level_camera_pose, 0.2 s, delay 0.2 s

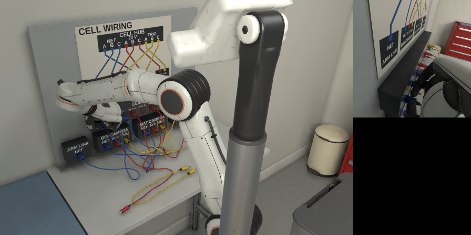R -289 610 1057, -25 90 36, 77 -4 63, 4, tips 23 49 155, 25 84 157, 9 64 89, -15 61 80, -32 59 72. Base. Camera 772, 1 47 88, 100 -1 0
R428652514475590536577496563004t500500500i500500500m500500500r500500500l500500500 B500500500

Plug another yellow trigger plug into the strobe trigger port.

R436645503479590538583496556009t500496500i499505499m500497513r500496510l502496508
